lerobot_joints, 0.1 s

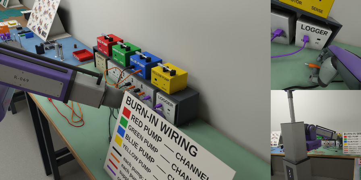R joints 8 68 88 35 -37 -25, 684 4 809, 0 31 -95, 100 2 0, 7, tips 18 29 104, 18 67 105, 6 36 87, -9 31 79, -18 32 70. Torso joints 704. Base. Camera 443 -879 1530, 16 84 -51, 98 -19 -1
{"j1.pos": 8.2, "j2.pos": 68.4, "j3.pos": 88.2, "j4.pos": 34.5, "j5.pos": -37.4, "j6.pos": -25.4, "grip.pos": 8, "thumb_x.pos": 17.6, "thumb_y.pos": 29.2, "thumb_z.pos": 104.1, "index_x.pos": 17.6, "index_y.pos": 66.7, "index_z.pos": 105.4, "middle_x.pos": 5.9, "middle_y.pos": 36.1, "middle_z.pos": 86.5, "ring_x.pos": -8.8, "ring_y.pos": 31.4, "ring_z.pos": 78.6, "little_x.pos": -18.1, "little_y.pos": 32.3, "little_z.pos": 70.1, "t1.pos": 703.7, "forward.pos": 0.0, "left.pos": 0.0, "turn_left.pos": 0.0}

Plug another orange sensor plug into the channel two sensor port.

{"j1.pos": 9.0, "j2.pos": 66.7, "j3.pos": 97.9, "j4.pos": 39.6, "j5.pos": -37.7, "j6.pos": -28.8, "grip.pos": 7, "thumb_x.pos": 17.6, "thumb_y.pos": 29.8, "thumb_z.pos": 104.6, "index_x.pos": 17.4, "index_y.pos": 66.7, "index_z.pos": 105.9, "middle_x.pos": 5.8, "middle_y.pos": 36.2, "middle_z.pos": 86.4, "ring_x.pos": -9.1, "ring_y.pos": 31.4, "ring_z.pos": 77.6, "little_x.pos": -17.8, "little_y.pos": 32.6, "little_z.pos": 70.6, "t1.pos": 703.7, "forward.pos": -0.1, "left.pos": -0.1, "turn_left.pos": 0.0}
